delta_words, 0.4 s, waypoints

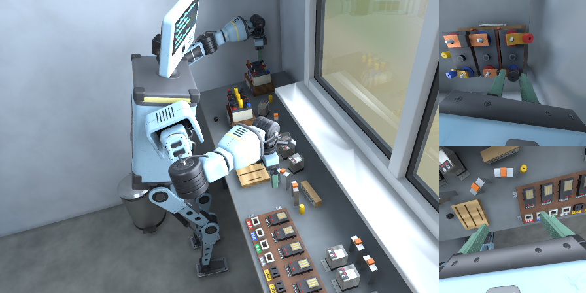R 40 909 871, 0 100 1, 23 1 -97, 110. L 92 948 1855, -1 100 -1, 5 1 100, 31. Base. Camera 1113, -10 65 75, 99 15 0

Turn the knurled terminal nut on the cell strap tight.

R right 0 L right 0 ccw 53 B500500500
